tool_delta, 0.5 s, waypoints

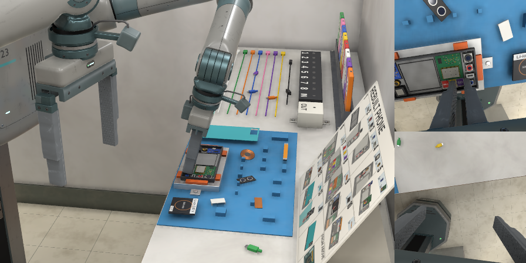R -174 454 847, 0 100 0, -43 0 -90, 128. L -24 729 1306, -22 97 4, -16 0 -99, 15. Base. Camera 768, 0 44 90, 100 1 0

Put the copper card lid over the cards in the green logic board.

R500500500 L498501491500500500507 B500500500
